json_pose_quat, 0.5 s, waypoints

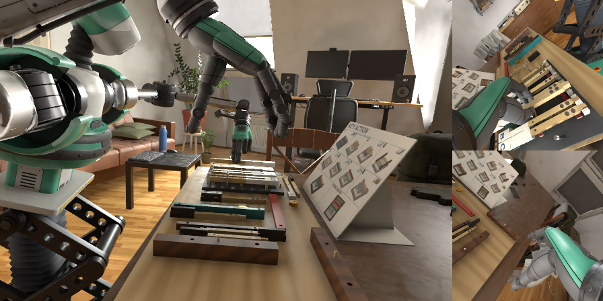R 418 -384 304, 1 0 -100, 100 -1 1, 96, tips 15 -12 123, 21 106 124, 4 106 125, -13 107 122, -28 104 102. L 548 322 91, -1 -4 -100, 17 99 -4, 8, tips 15 -35 124, 24 -58 126, 6 -59 125, -10 -43 56, -22 -42 51. Base. Camera 350 -788 352, 14 97 -20, 99 -13 5
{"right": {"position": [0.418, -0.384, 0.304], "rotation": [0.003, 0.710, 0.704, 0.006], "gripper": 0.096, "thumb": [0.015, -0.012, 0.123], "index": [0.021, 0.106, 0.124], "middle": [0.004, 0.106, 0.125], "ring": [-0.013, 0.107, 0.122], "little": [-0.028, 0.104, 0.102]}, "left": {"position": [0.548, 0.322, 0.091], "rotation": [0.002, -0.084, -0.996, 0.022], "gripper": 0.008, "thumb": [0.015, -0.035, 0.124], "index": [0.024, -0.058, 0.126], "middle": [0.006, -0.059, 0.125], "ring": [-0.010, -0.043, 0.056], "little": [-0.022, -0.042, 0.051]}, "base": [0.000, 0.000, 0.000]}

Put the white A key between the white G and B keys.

{"right": {"position": [0.417, -0.384, 0.304], "rotation": [0.000, 0.707, 0.707, 0.000]}, "left": {"position": [0.548, 0.320, 0.084], "rotation": [0.002, -0.080, -0.997, 0.022], "gripper": 0.000, "thumb": [0.017, -0.043, 0.121], "index": [0.023, -0.053, 0.124], "middle": [0.006, -0.055, 0.124]}}
